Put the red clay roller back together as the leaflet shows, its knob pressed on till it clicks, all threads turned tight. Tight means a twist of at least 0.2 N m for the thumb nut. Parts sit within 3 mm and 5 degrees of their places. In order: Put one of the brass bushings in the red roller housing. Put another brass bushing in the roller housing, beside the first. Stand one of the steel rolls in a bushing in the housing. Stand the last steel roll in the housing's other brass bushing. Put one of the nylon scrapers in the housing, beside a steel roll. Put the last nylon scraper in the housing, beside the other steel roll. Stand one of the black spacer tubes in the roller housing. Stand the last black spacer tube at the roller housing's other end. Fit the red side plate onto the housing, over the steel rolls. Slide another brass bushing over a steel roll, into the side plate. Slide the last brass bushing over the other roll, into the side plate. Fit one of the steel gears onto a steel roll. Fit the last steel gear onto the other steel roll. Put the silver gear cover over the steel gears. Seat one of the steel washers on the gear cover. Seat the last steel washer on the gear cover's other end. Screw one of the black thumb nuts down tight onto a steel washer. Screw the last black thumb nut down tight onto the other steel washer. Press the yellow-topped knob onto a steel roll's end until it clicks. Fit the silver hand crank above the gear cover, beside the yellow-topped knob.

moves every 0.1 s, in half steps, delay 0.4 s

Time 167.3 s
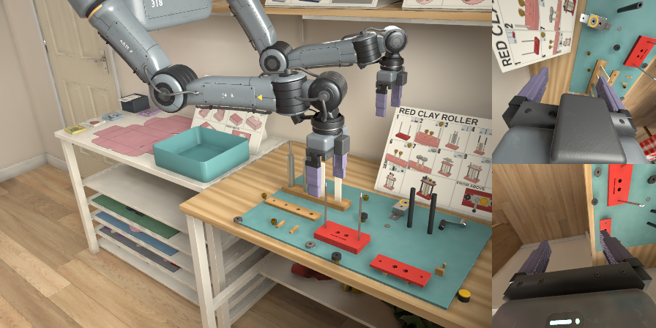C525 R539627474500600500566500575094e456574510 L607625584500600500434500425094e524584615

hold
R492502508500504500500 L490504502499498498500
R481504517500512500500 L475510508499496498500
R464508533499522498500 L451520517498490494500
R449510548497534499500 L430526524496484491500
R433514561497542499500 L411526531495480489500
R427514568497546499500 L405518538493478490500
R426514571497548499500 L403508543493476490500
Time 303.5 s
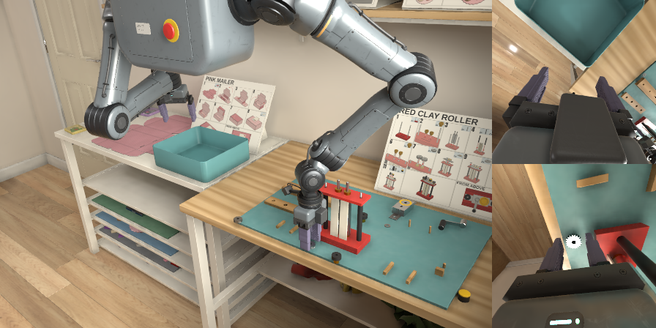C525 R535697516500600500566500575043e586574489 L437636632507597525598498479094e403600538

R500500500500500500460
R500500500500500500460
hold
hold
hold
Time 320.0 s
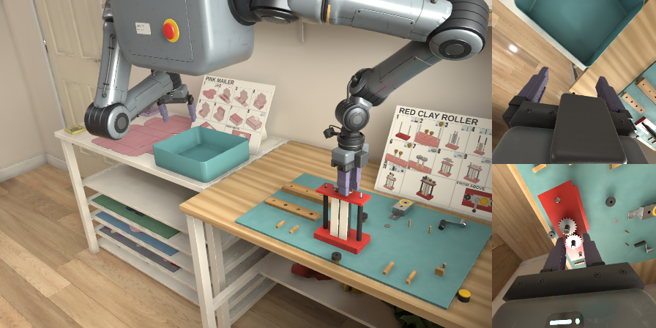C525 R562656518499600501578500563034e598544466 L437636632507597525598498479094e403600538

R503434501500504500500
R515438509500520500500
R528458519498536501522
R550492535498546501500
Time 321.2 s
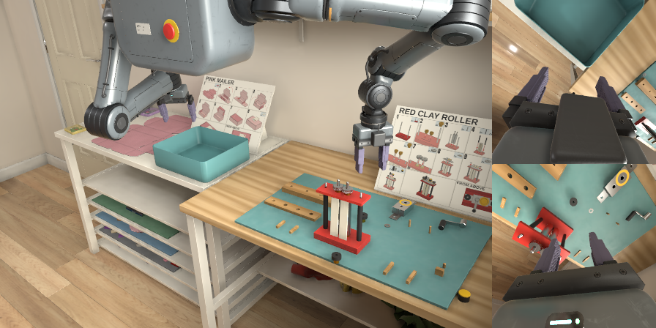C525 R581648531500600501600500508056e600539470 L437636632507597525598498479094e403600538

R561570541499542498500
R559570540499542498500
R557570541502544499500
R554568536500542500500
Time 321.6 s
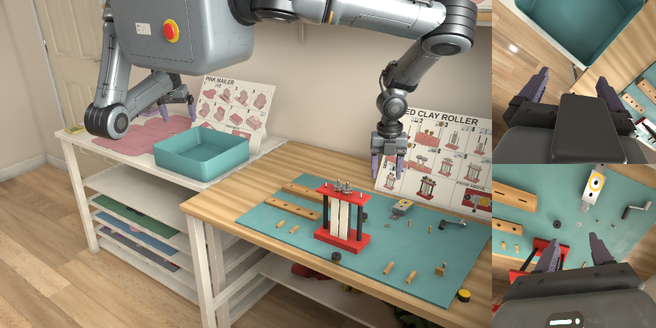C525 R596661541499600500596501473056e600545481 L437636632507597525598498479094e403600538

R546560532499536498500
R532546523501526497500
R517532510501516497500
R507518501
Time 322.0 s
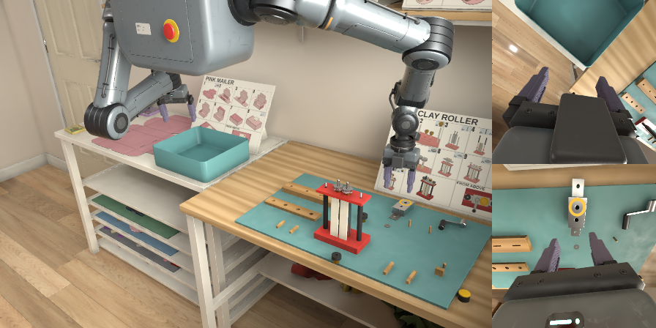C525 R608677550499600500582501443056e596556494 L437636632507597525598498479094e403600538

R501506502500502500500
R500500500
hold
hold
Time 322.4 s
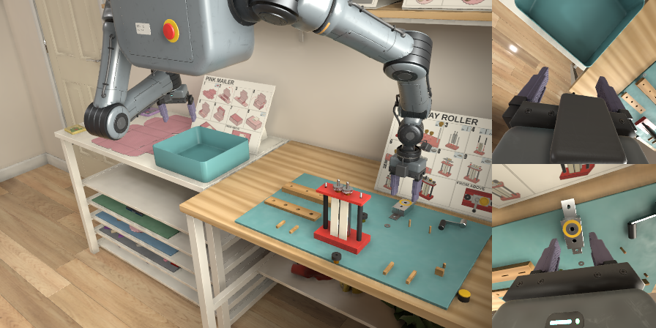C525 R614686554500600500571500429056e590565506 L437636632507597525598498479094e403600538

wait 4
R500512500
R498526501
R496534502
R499532503
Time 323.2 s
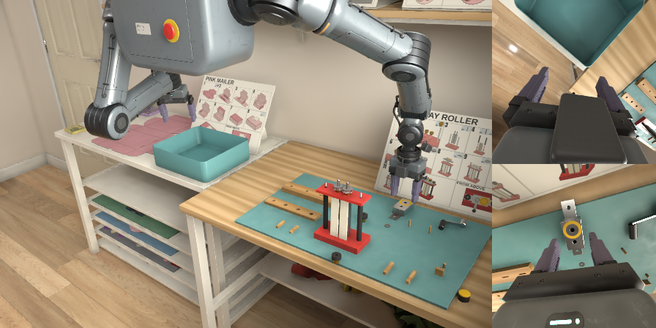C525 R614686554500600500570500429056e589565506 L437636632507597525598498479094e403600538

R500530500
R500526500
R500516500
hold
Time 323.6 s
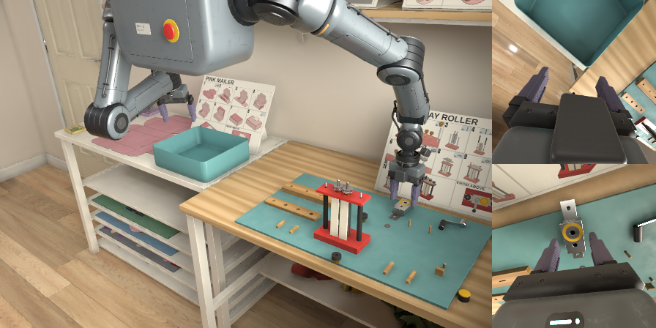C525 R614691554500600500570500429056e587568509 L437636632507597525598498479094e403600538

hold
R500498500500500500460
R500500500500500500460
R500500500500500500460
